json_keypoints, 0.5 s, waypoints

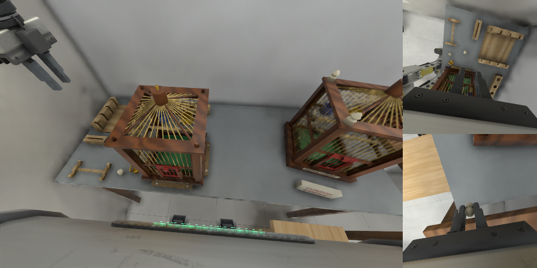R 258 -708 95, 0 2 -100, 100 -1 0, 19. L 401 400 341, 0 0 -100, 100 -2 0, 24. Base. Head 4 55. Camera 112 5 550, 57 4 -82, 7 -100 0
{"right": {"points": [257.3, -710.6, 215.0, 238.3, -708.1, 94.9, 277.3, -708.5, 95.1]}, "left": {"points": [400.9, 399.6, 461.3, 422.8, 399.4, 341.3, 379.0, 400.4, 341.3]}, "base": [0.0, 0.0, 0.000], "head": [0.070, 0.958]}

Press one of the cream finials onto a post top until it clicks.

{"right": {"points": [337.0, -663.1, 387.9, 332.9, -654.5, 267.9, 353.0, -654.9, 268.9]}, "left": {"points": [401.1, 399.6, 461.3, 422.9, 399.4, 341.3, 379.1, 400.3, 341.3]}, "base": [-0.1, -0.1, 0.000]}
